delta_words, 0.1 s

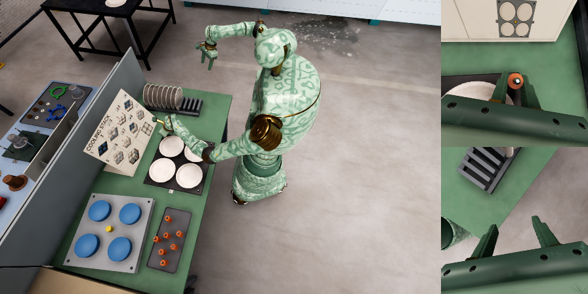R -110 907 1112, -26 96 -6, -61 -11 79, 63. L -377 1079 711, -48 84 24, 45 0 89, 23. Base. Camera 1127, -2 87 49, 100 2 0

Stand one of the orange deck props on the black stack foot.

R right 0 L right 0 open 19 B500500500
